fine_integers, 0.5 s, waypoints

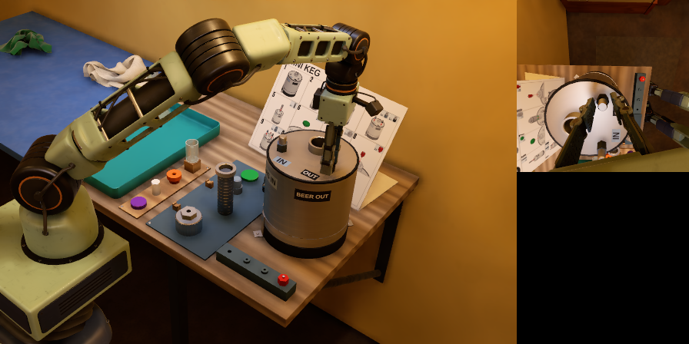R 549 -265 1048, 0 1 -100, -96 -28 0, 36. Base. Camera -428 -765 1813, 65 46 -60, 60 -79 5
54940,-26461,104801,-25050,18851,32,3606,0,0,0

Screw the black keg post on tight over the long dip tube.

54906,-26439,104818,-25583,18128,13,811,2,-10,0
